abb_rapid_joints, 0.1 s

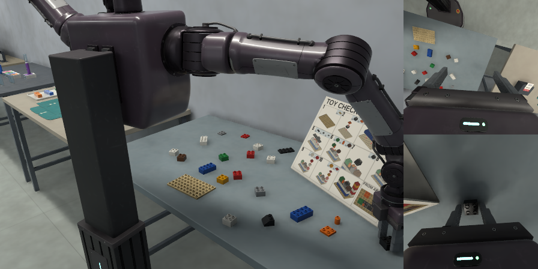R joints 82 82 -133 72 -40 13 -50, 306 -616 18, 0 0 -100, -69 -72 0, 44. L joints 19 137 -6 124 -75 46 120, 321 398 445, 0 0 -100, 0 100 0, 110. Torso joints 870. Base. Camera -574 -754 658, 70 61 -37, 63 -77 -7
T_ROB_R: MoveAbsJ [81.7,81.9,-132.5,72.0,-40.1,12.7,-49.5], vmax, fine, tool0;
T_ROB_R: g_MoveTo 43.6;
T_ROB_L: MoveAbsJ [18.6,136.9,-5.9,123.9,-75.2,45.6,119.6], vmax, fine, tool0;
T_ROB_L: g_MoveTo 110.0;
Set_torso [869.9];
Set_base [0.0,0.0,0.0];

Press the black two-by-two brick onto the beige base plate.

T_ROB_R: g_MoveTo 3.6;
T_ROB_L: MoveAbsJ [18.7,136.9,-5.9,124.0,-75.2,45.6,119.6], vmax, fine, tool0;
Set_base [0.0,0.1,0.0];
